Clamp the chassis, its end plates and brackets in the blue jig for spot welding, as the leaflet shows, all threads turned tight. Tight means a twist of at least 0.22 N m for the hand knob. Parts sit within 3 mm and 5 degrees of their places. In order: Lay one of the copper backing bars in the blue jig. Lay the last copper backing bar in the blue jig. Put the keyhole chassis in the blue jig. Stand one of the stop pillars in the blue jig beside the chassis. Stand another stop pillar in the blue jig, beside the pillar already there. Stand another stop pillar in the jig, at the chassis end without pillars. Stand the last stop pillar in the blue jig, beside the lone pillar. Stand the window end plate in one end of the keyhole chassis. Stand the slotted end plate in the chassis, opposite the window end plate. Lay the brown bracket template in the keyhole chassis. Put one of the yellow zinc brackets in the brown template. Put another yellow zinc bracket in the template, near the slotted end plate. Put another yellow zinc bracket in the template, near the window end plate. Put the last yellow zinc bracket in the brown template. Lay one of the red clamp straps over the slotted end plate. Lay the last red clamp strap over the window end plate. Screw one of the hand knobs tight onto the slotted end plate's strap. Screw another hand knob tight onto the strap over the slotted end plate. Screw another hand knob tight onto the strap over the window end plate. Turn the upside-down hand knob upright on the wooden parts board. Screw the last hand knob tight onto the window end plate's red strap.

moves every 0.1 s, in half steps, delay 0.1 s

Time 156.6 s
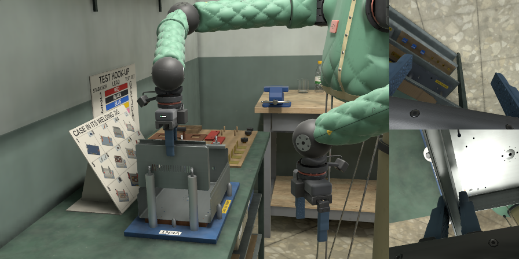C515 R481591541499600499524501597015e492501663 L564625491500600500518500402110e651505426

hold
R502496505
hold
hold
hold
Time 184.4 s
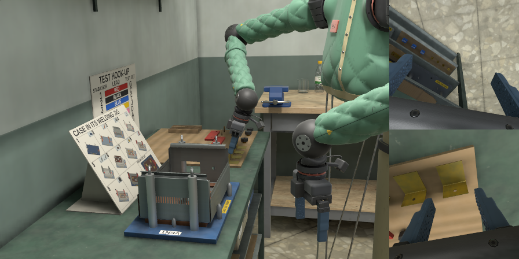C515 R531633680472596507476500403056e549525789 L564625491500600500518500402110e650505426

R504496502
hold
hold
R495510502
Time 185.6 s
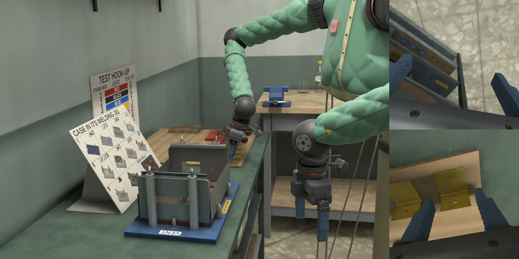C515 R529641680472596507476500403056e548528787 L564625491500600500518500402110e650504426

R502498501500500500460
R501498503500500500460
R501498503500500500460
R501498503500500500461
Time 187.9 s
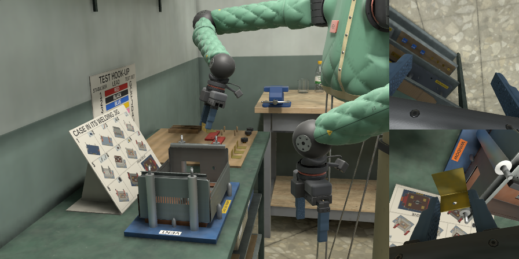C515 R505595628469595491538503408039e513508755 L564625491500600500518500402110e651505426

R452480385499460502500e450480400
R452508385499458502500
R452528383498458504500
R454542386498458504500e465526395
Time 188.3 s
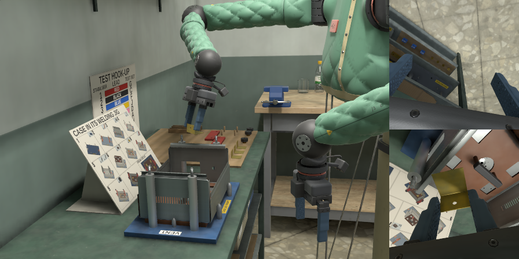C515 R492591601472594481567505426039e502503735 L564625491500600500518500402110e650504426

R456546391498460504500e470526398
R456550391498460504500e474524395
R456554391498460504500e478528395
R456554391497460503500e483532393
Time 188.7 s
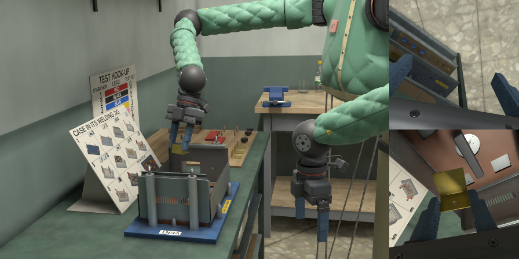C515 R482601577477594474585506448039e495507714 L564625491500600500518500402110e650504426

R458554397497462503500
R463562410497468503500
R470570433498476504500
R485578465498484504500e506556441
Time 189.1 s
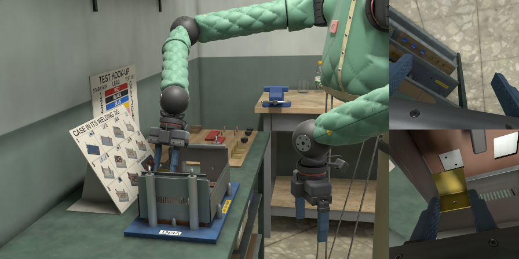C515 R473613556484593467595507471039e492513694 L564625491500600500518500402110e651504426

R496576489e508552462
R502566505e509548475
R502550505e508540482
R500524504e504524480
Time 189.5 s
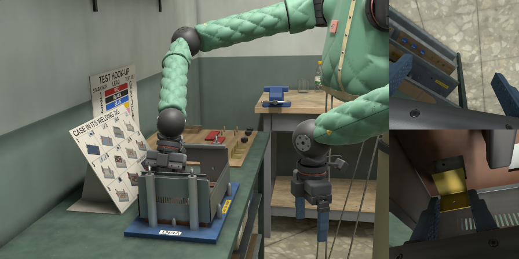C515 R471628553484593466597508476039e493523687 L564625491500600500518500402110e651504426

R503510503
hold
hold
hold
R503502503
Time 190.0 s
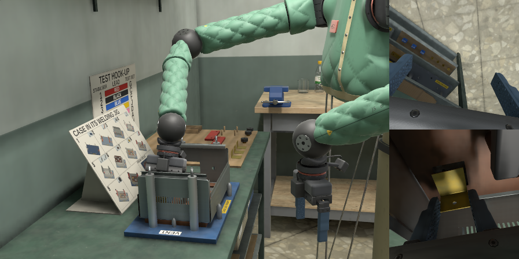C515 R471631553484593466597508476039e494525686 L564625491500600500518500402110e651504426

R505506504
R505506504
R503504503
R503504503
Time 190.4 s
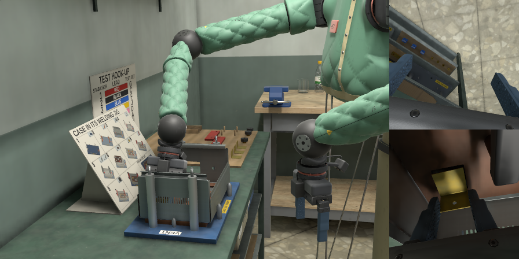C515 R471632553484593466597508476039e494526686 L564625491500600500518500402110e651504426

R505504504
R503504503504500495500
R499504502507498490500
R498502499507498488500
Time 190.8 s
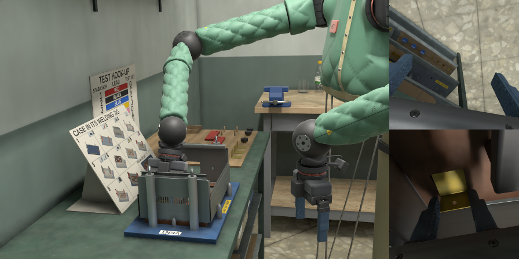C515 R472634553485593467597507476039e494527685 L564625491500600500518500402110e651504426

R499502502507500488500
R501502503
R503502503
R503496503
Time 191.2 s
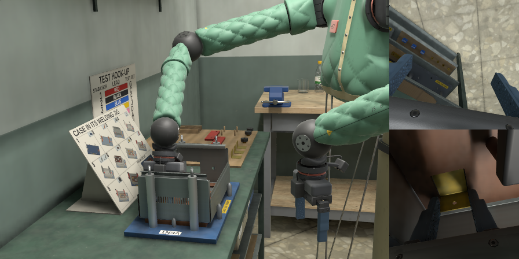C515 R471635553493596471597500477039e494527682 L564625491500600500518500402110e651504426

hold
hold
R502496501500500500500
hold
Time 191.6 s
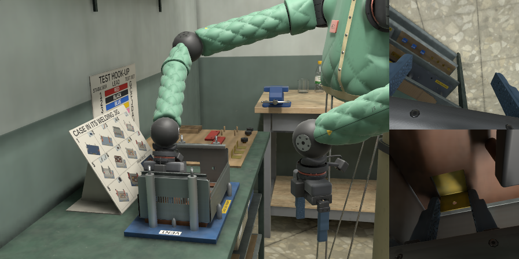C515 R471635553493596471597500477039e494527683 L564625491500600500518500402110e651504426

R501496503
R501496503500500500513
hold
hold
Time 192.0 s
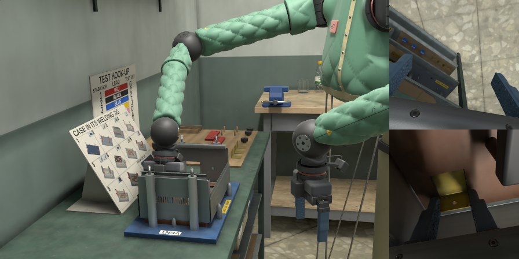C515 R471635553493596472597500477047e494527682 L564625491500600500518500402110e651504426

hold
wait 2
R503476503
R503452503
R501420503e492462499
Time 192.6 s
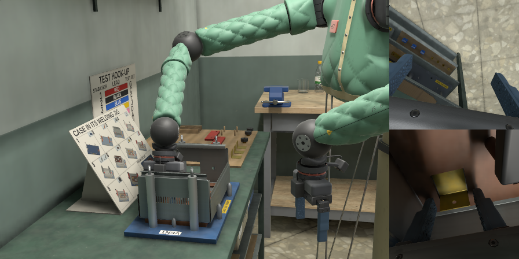C515 R471634553493596472597500477052e494527683 L564625491500600500518500402110e651504426

R504400506e491448507
R507394525500506500500e491444525
R513402549500514500500e495448548
R520420585500524500500e499456572
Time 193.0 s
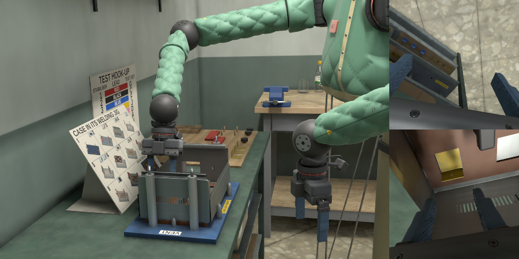C515 R472615555492596472597500475052e492515688 L564625491500600500518500402110e651504426

R527440610501532498500e506466592
R532452623501536498500e512472599
R534456622501536498500e517474601
R534454622500536500500e523474604
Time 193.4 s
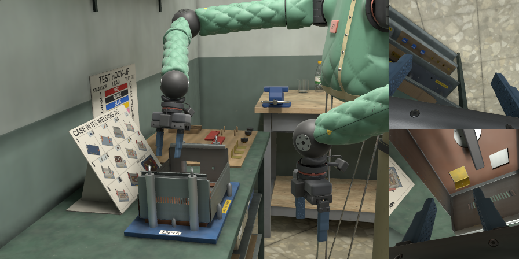C515 R477602575487596474590500455052e494506708 L564625491500600500518500402110e651505426

R536456623500536500503e528476602
R540464624501536498500
R541472627501538498500
R544492626501538498500
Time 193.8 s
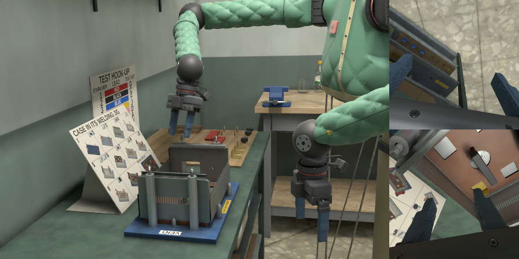C515 R485593600480595478575500434054e501500732 L564625491500600500518500402110e651505426

R545510627500538500500e548510595
R547528623500536500500
R547538618502536501500
R551548618503536499500
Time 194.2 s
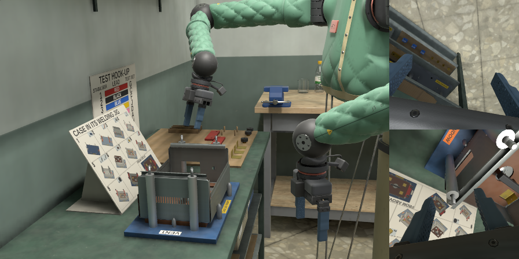C515 R493593622475595483557500418055e512502754 L564624491500600500518500402110e651504426

R553548614501536498500e562532579
R555548613500536500500e565526576
R559548615500536500500e572528575
R561548611500536500500e575526574
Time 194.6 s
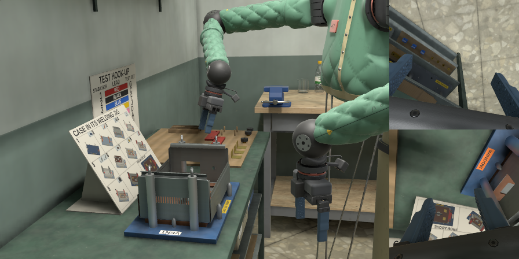C515 R506604649472596491531500405055e527509772 L564625491500600500518500402110e651504426

R561546611500536500500e578520571
R561546610500534500500
R563548610500536500500
R564546608500536500500
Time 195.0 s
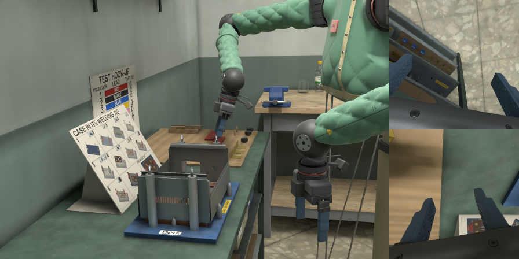C515 R519614671470596498505500400055e546513788 L564625491500600500518500402110e651504426

R565546607502534501500
R556550592502530501500e566502539
R544554569500522500500e541502522
R523550536501512498500
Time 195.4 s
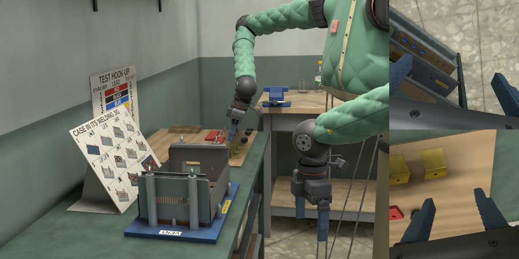C515 R532624692471595506481500402055e565515800 L564624491500600500518500402110e650504426

R509542515
R502524501
hold
R504498502
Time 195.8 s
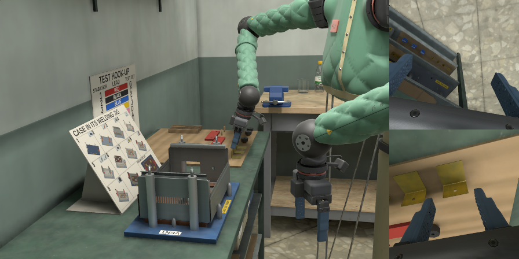C515 R535633697472596508476501403055e566517800 L564625491500600500518500402110e650504426

hold
hold
hold
R493510501
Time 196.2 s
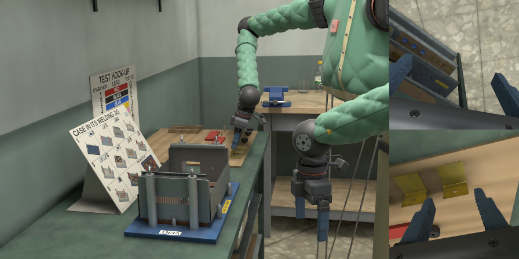C515 R535633697472596508476501403055e566517800 L564624491500600500518500402110e650504426

R487522501
R490526502
R497524503
R502520501
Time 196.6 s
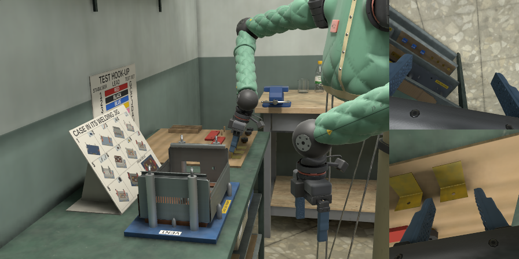C515 R533636697472596508476500403055e564518799 L564625491500600500518500402110e650504426

R504518502
R504510502
hold
hold
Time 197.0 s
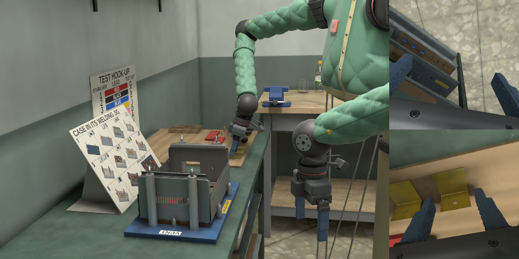C515 R533641697472596508476501403055e563520798 L564625491500600500518500402110e650504426

R502498501499500502460
R501498503499500502460
R501498503500500500460
R502498501500500500461
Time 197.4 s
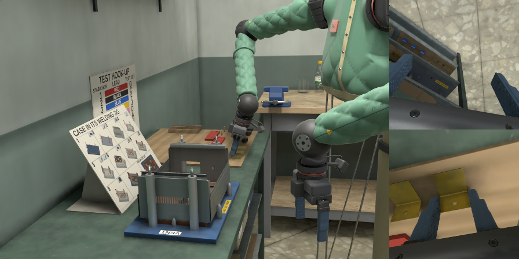C515 R533641697471595507476500403039e563520798 L564625491500600500518500402110e650504426

hold
hold
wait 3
R502478501e497488501
R499454497e504480506
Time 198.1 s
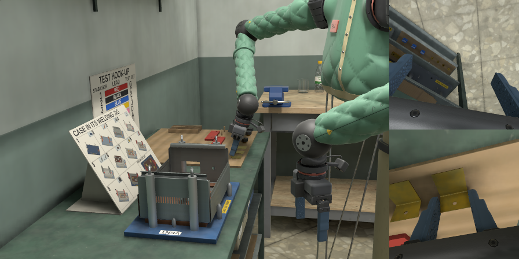C515 R533641697471595507476500403039e563520798 L564625491500600500518500402110e650504426

R492430477500494500500e495476502
R484418452500484500500e478482490
R473420423499476502500e447488471
R465430400497470501500
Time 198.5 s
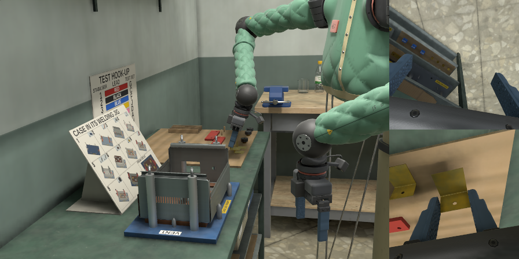C515 R531629692471595506481500402039e562516799 L564624491500600500518500402110e650505426

R460434387497466501500
R463438390499466502500e409494434
R465436389498464504500e406484426
R467436390497464503500e411478424
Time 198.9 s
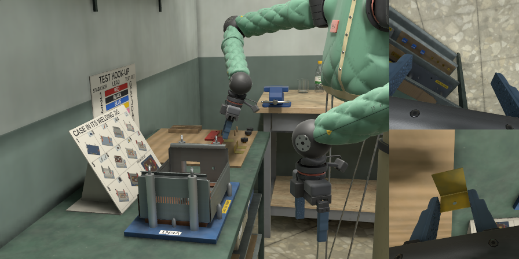C515 R523615670470595498504499400039e546515788 L564625491500600500518500402110e650505426

R469436391497466501500e415476424
R468434388497466501500e417474416
R470434389497466501500e423470416
R472434388496466500500e428464414
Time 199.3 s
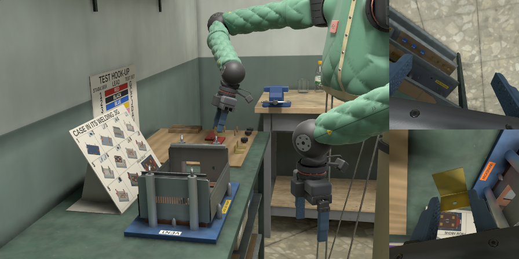C515 R515602647470595489529498404039e527510772 L564625491500600500518500402110e651505426

R474440389496466500500e432464410
R474444384497464503500e434464406
R476460380497464501500e437476399
R478478375496462500500e441486394
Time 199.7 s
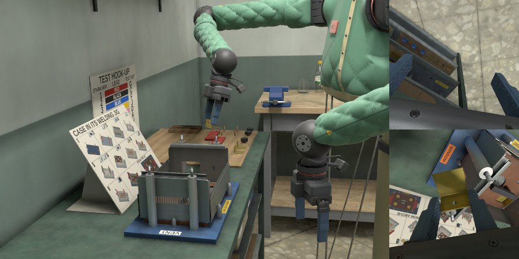C515 R508590623473594480552497415039e513502754 L564625491500600500518500402110e651505426

R481504374496462500500e446502389
R482522375496462500500e452516385
R485542380496462500500e459528384
R486552387496464500500e467534390
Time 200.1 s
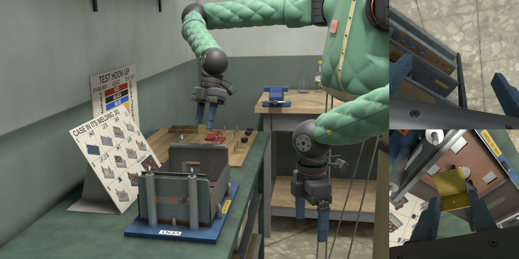C515 R503590596481594472573495432039e501502732 L564625491500600500518500402110e651505426

R489558390496466500500e472538388
R491560391496466500500e478540386
R491560391496466500500e483538384
R492560392496468500500
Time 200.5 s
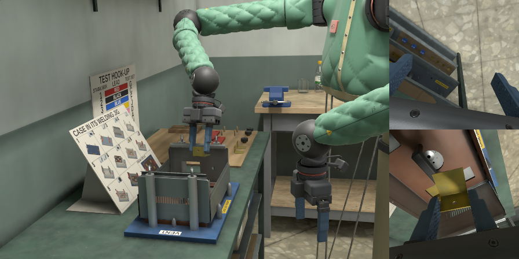C515 R499602571489593466588493454039e494508709 L564625491500600500518500402110e651505426

R494568399497470501500
R494574419498476499500
R497576453498484499500e506556435
R500576485e509552460
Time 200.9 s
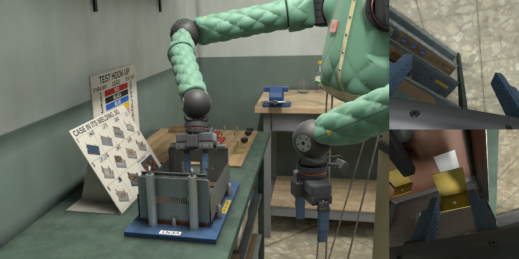C515 R497616549498593463596492474039e492517688 L564625491500600500518500402110e650504426

R501564503e509546475
R502550505499500502500e508538482
R500526504
hold
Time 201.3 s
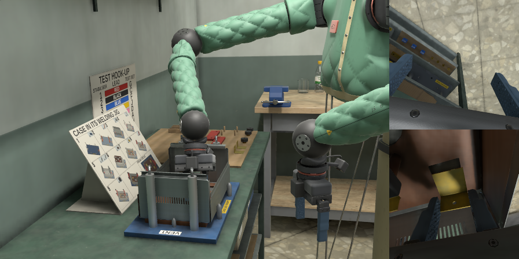C515 R496630547499592462597492477039e494525683 L564625491500600500518500402110e651505426

hold
hold
hold
R503500503
